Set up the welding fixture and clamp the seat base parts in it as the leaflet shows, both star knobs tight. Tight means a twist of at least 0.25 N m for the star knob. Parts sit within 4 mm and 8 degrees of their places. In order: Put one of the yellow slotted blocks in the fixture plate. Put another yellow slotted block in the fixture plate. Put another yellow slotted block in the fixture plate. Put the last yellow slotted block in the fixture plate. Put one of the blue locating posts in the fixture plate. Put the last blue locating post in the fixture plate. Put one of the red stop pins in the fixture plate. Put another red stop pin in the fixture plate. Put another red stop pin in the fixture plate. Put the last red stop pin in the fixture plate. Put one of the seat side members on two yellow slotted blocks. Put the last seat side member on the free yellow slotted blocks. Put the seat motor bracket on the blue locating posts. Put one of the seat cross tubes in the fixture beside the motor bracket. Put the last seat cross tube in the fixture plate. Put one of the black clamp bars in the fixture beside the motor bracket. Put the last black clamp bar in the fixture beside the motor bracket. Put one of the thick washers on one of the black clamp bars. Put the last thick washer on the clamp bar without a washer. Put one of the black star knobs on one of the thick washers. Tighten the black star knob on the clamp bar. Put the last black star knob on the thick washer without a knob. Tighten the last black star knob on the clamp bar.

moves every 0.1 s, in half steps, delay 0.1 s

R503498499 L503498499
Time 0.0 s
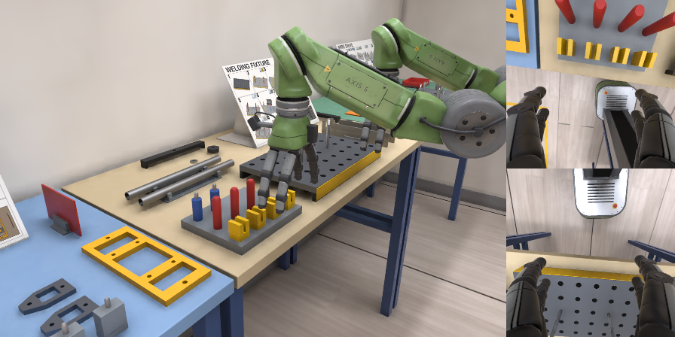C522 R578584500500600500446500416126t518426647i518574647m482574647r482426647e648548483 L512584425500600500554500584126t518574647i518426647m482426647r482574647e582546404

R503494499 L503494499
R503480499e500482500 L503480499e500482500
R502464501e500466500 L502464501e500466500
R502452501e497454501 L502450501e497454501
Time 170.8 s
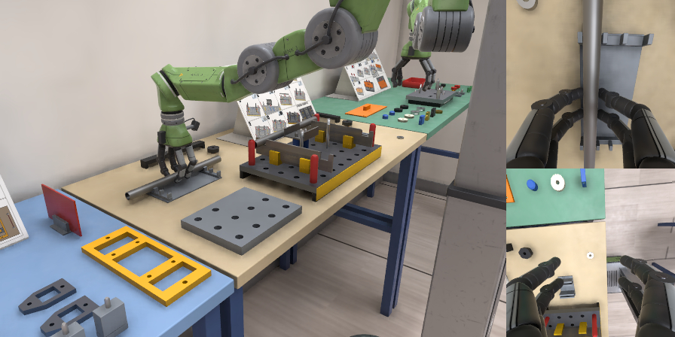C522 R636569604500600500574500432087t518448647i518552647m482552647r482448647e616519530 L443610504500600500577500436016t518516646i518484646m482484646r482516646e503531458

Lt500480491i500528486m500528486r500473487
Lt500479489i500530484m500530484r500471485
L502496496t500478489i500531484
hold
L499494497i500532483m500531483r500470484
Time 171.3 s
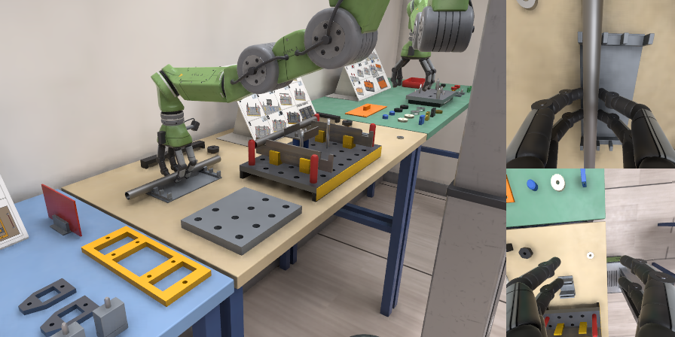C522 R636569604500600500574500432087t518448647i518552647m482552647r482448647e616519530 L443610504500600500577500436015t518515646i518484646m482485646r482516646e503531458

L499484497
L501472498
L503462499
L505452498
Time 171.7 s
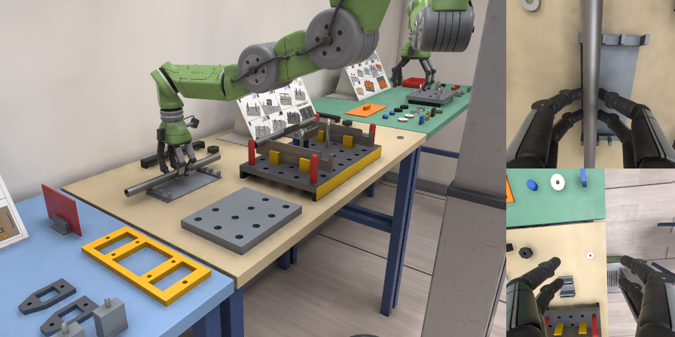C522 R636569604500600500574500432087t518448647i518552647m482552647r482448647e616519530 L443607504500600501577500436015t518515646i518484646m482485646r482516646e503531457

L515432500
L531418505
L554422511
L574436516
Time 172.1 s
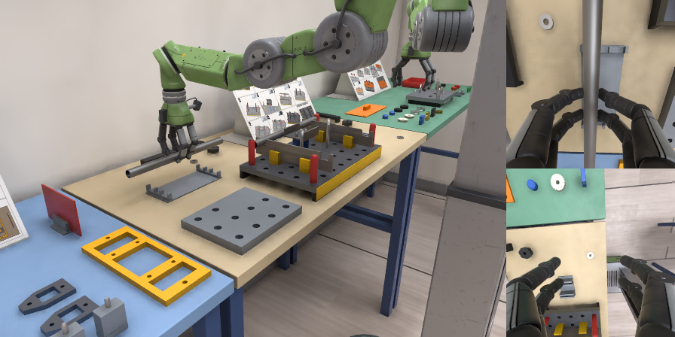C522 R636569604500600500574500432087t518448647i518552647m482552647r482448647e616519530 L446593505499600501577501436015t518515646i518485646m482485646r482516646e507528456

L588456520e546498494
L598474522e549506493
L602482522
L600484521
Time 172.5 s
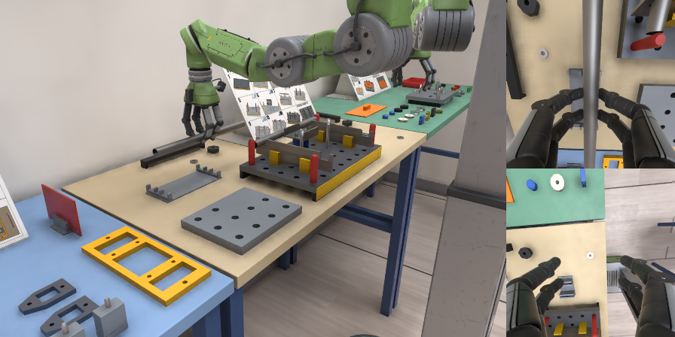C522 R636569604500600500574500432087t518448647i518552647m482552647r482448647e616519530 L464583510499600501577501436015t518515646i518485646m482485646r482516646e518528454

L602484517
L601484514
L602484513
L603486509
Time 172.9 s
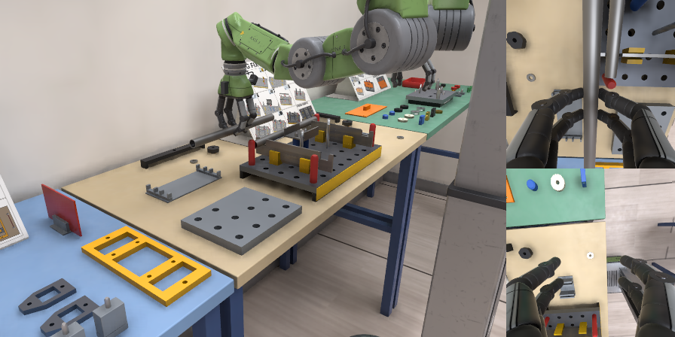C522 R636569604500600500574500432087t518448647i518552647m482552647r482448647e616519530 L483580514499600501577501436015t518515646i518485646m482485646r482516646e529528450

L604484507
L603484505
Re500498500 L603484500e529502484
L604484498e525508487
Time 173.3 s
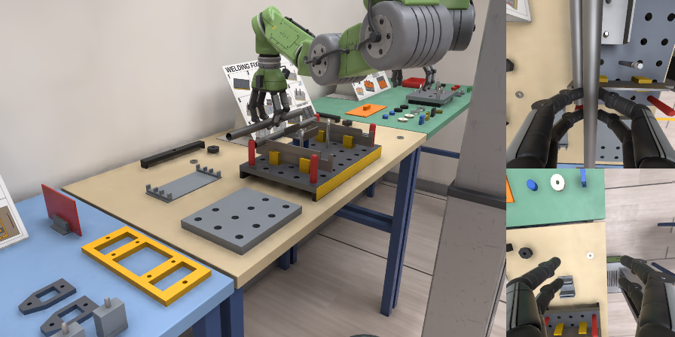C522 R636569604500600500574500432087t518448647i518552647m482552647r482448647e616519530 L508577517499600501577501436015t518515646i518485646m482485646r482516645e537526445

L605484496
L604484494
L603486491
L603486489
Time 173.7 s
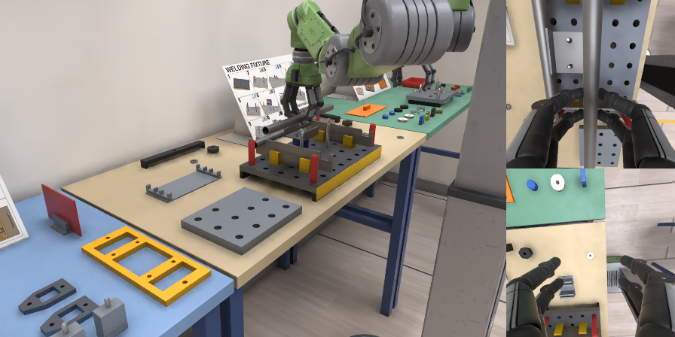C522 R636569604500600500574500432087t518448647i518552647m482552647r482448647e616519530 L531573517499600501577501436015t518515646i518485646m482485646r482516645e543526441

L604490487
L597502489
L577526490
L552544492499498497500
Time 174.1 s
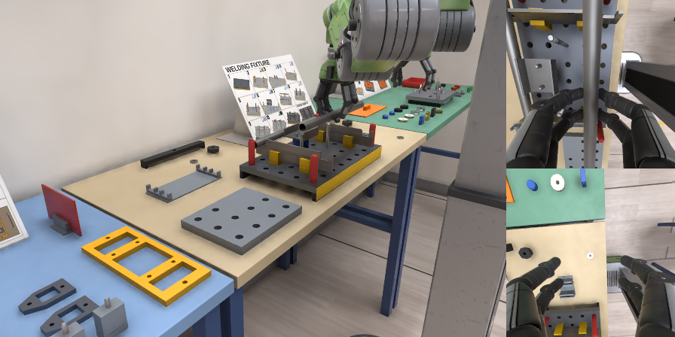C522 R636569604500600500574500432087t518448647i518552647m482552647r482448647e616519530 L553572515499600501577501436015t518515646i518485646m482485646r482516645e547523439

L527544494
L511534496
L503522497
L501512498
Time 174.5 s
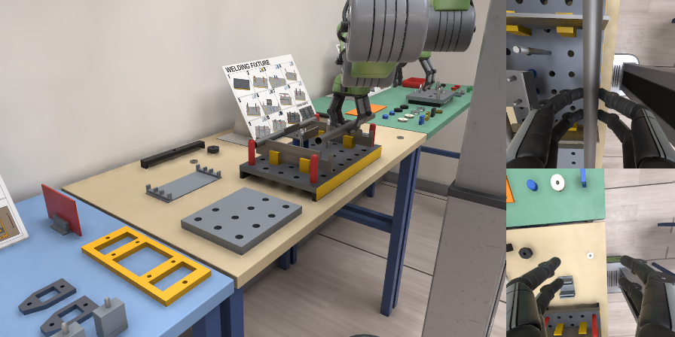C522 R636569604500600500574500432087t518448647i518552647m482552647r482448647e616519530 L560581515500600500578500437015t518515646i518485646m482485646r482516645e548527439

hold
hold
hold
L499506497503502499500
L497514497503504497500
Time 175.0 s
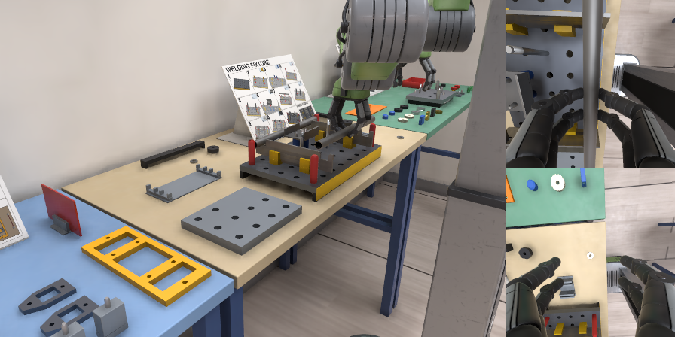C522 R636569604500600500574500432087t518448647i518552647m482552647r482448647e616519530 L560583515500600500578500437015t518515646i518485646m482485646r482516645e548527439

Re500498500 L498516495e500518496
L500518496
L501518498
L501518498
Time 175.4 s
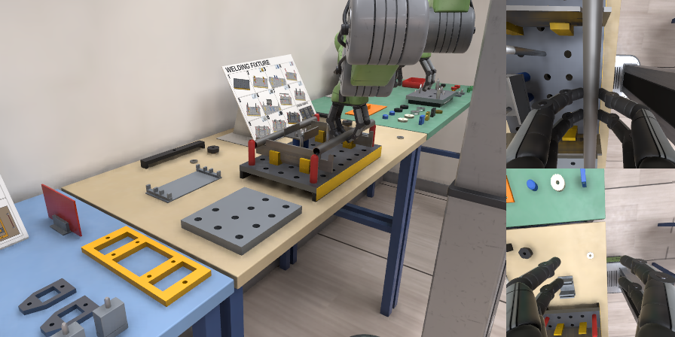C522 R636569604500600500574500432087t518448647i518552647m482552647r482448647e616518530 L560587515501600501576500436015t518515646i518485646m482485646r482516645e548531438

L501520498
L500518496
L500508496
hold
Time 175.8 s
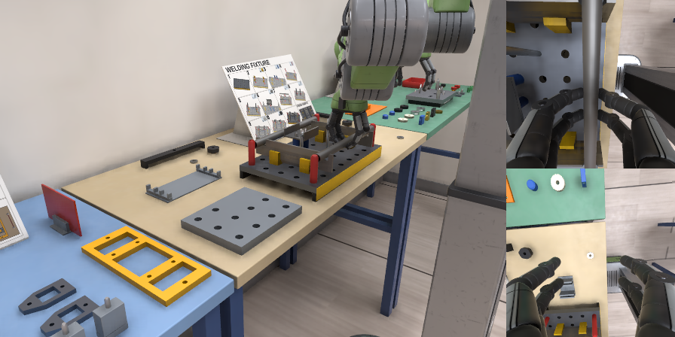C522 R636569604500600500574500432087t518448647i518552647m482552647r482448647e616518530 L560591515501600501576500436015t518515646i518485646m482485646r482516645e548532438

hold
hold
hold
L501500498t500488495i500517493m500516494r500484494
L501498498t500501500i500501500m500501500r500499500
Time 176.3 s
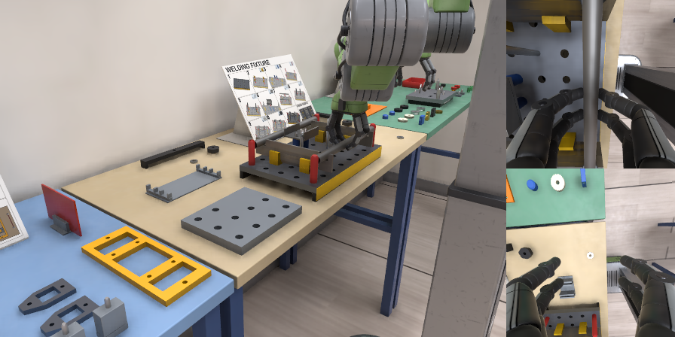C522 R636569604500600500574500432087t518448647i518552647m482552647r482448647e616518530 L560592515501600501577500436015t518515646i518485646m482485646r482516645e548533437

Li500499500m500499500r500501500
Lt500501500i500499500m500499500r500501500
Lt500501499i500499499m500499499r500501499
Lt500502500i500498500m500498500r500502500
Lt500508500i500492500m500492500r500508500
Lm500492500
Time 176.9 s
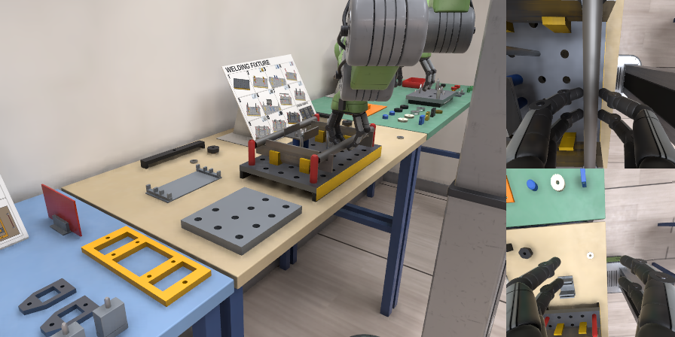C522 R636569604500600500574500432087t518448647i518552647m482552647r482448647e616518530 L560592515501600501576500436021t518518646i518482646m482482646r482519646e548532438

hold
Lm500497500
hold
hold
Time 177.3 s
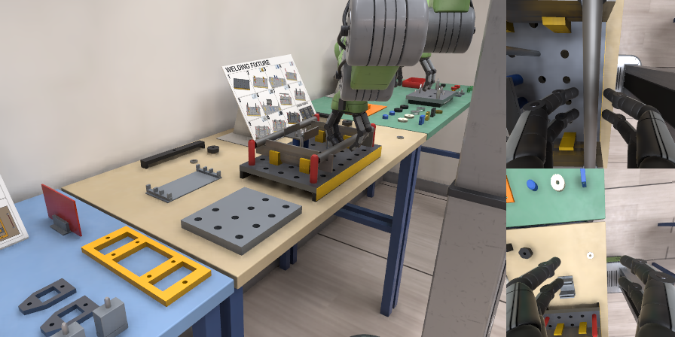C522 R636569604500600500574500432087t518448647i518552647m482552647r482448647e616518530 L560592515501600502576500436036t518526646i518474646m482475646r482526646e548532438

L499488497
L499472497
L499454497
L498442499
L484436511
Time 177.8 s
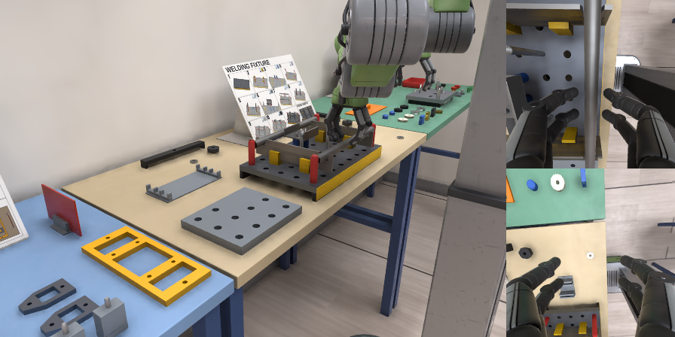C522 R636569604500600500574500432087t518448647i518552647m482552647r482448647e616518530 L560586515501600502576500436036t518526646i518474646m482474646r482526646e548530437

L460438526
L439440528497500501500
L430442510
L432448491499500502500
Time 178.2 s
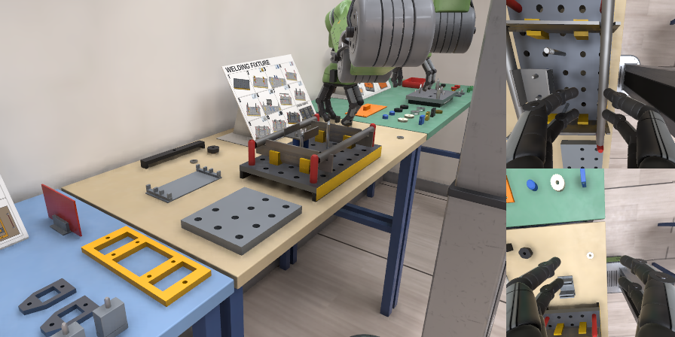C522 R636569604500600500574500432087t518448647i518552647m482552647r482448647e616518530 L552573519501600501576500435036t518526646i518474646m482474646r482526646e547524443

L442458474
L461478469499500502500
L481506478
L493516490
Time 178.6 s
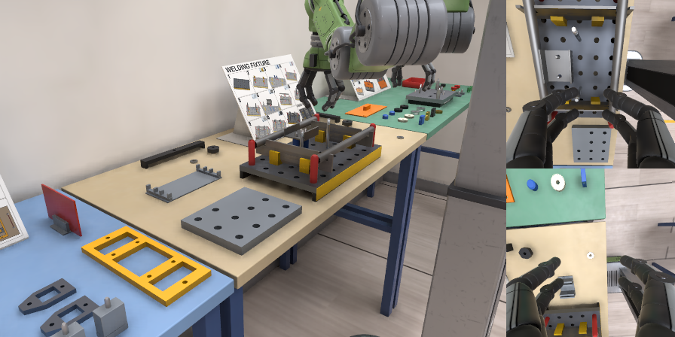C522 R636569604500600500574500432087t518448647i518552647m482552647r482448647e616518530 L540564517501600501576500435036t518526646i518474646m482474646r482526646e545523441

L497510497
hold
hold
hold
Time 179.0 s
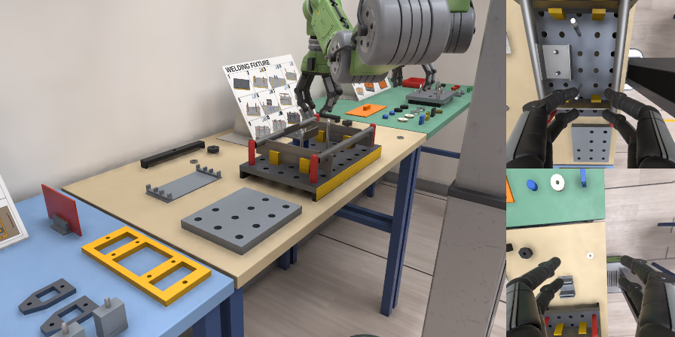C522 R636569604500600500574500432087t518448647i518552647m482552647r482448647e616518530 L539566515500600500576500436036t518526646i518474646m482474646r482526646e544525441

hold
hold
hold
hold
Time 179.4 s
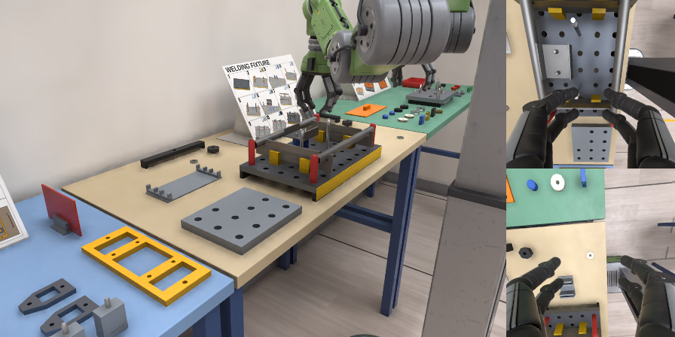C522 R636569604500600500574500432087t518448647i518552647m482552647r482448647e616518530 L538566515500600500576500436036t518526646i518474646m482474646r482526646e544525440

L500500496 B503498500
B510491500
Le501512507 B519482500
B528473500
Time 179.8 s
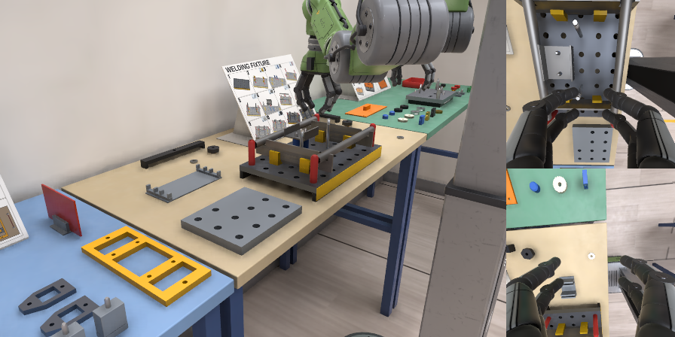C522 R636568606500600501574500432087t518448647i518552647m482552647r482448647e616518533 L538566517500600501576501436036t518526646i518474646m482474646r482526646e544525443

B536466500
Le501510507 B541461500
Le501514507 B544458500
B544458500
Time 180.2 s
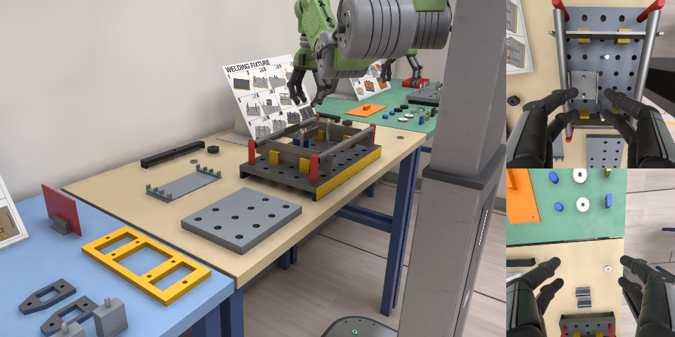C522 R633569630500600500574500432087t518448647i518552647m482552647r482448647e613518553 L535566540500600500576500436036t518526646i518474646m482474646r482526646e541526463

L501498494 B542461500
B537466499
Le499506506 B529472499
B521480500
